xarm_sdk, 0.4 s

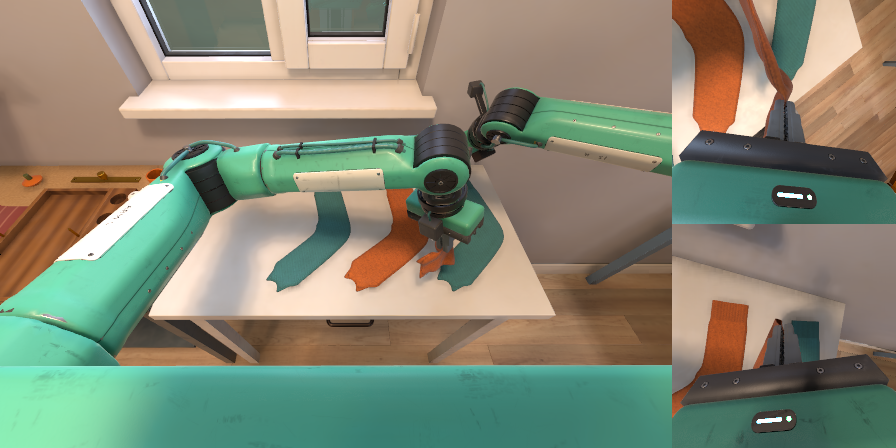R 679 -308 938, 57 -2 -82, 34 -91 26, 3. L 405 -209 943, -3 -33 -94, -70 -67 25, 3. Base. Head 0 53. Camera 129 -3 1376, 60 0 -80, 0 -100 0
right.set_servo_cartesian([679.0, -308.4, 938.2, 162.7, -30.7, 29.6])
right.set_gripper_position(21)
left.set_servo_cartesian([405.0, -208.6, 943.0, 164.9, -12.2, -43.1])
left.set_gripper_position(20)
base.move(0.0, 0.0, 0.0)
head.move(-0.1, 53.1)

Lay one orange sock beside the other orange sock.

right.set_servo_cartesian([679.8, -293.0, 913.9, 159.0, -29.4, 31.9])
right.set_gripper_position(34)
left.set_servo_cartesian([408.4, -192.4, 916.9, 161.4, -11.2, -41.8])
left.set_gripper_position(30)
base.move(0.1, -0.1, 0.0)
